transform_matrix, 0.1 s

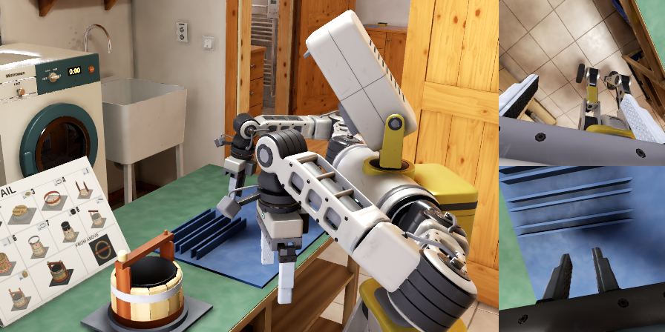R 269 -489 981, 12 -8 -99, -61 -79 -1, 28. L 330 247 1152, 0 0 -100, 0 -100 0, 110. Base. Camera 537 1050 1638, -18 -92 -34, -98 19 2
right matrix: 0.782 -0.611 0.118 0.269 -0.606 -0.791 -0.082 -0.489 0.144 -0.008 -0.990 0.981; gripper: 0.028
left matrix: 1.000 0.001 0.001 0.330 0.001 -1.000 -0.001 0.247 0.001 0.001 -1.000 1.152; gripper: 0.110
base: 0.000 0.000 0.000

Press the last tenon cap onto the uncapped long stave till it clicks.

right matrix: 0.773 -0.621 0.131 0.227 -0.613 -0.784 -0.102 -0.540 0.166 -0.001 -0.986 0.967; gripper: 0.030
left matrix: 1.000 0.002 0.000 0.330 0.002 -1.000 -0.001 0.247 0.000 0.001 -1.000 1.151
